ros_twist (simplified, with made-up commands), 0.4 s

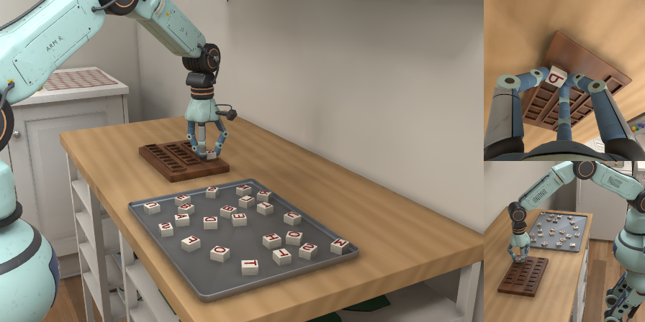R 536 297 926, 0 0 -100, -100 0 0, 21, tips 0 -35 147, 8 5 146, -9 5 147. Base. Camera 1 -952 1377, 43 84 -33, 89 -46 -1

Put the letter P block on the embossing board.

twist: {linear: {x: 0.000, y: 0.000, z: 0.000}, angular: {x: 0.00, y: 0.00, z: 0.00}}
gripper: {position: 0.031}
thumb: {thumb_x: 0.000, thumb_y: -0.034, thumb_z: 0.003}
index: {index_x: 0.014, index_y: 0.012, index_z: 0.005}
middle: {middle_x: -0.014, middle_y: 0.011, middle_z: 0.003}
cmd_vel: {linear: {x: 0.000, y: 0.000}, angular: {z: 0.000}}
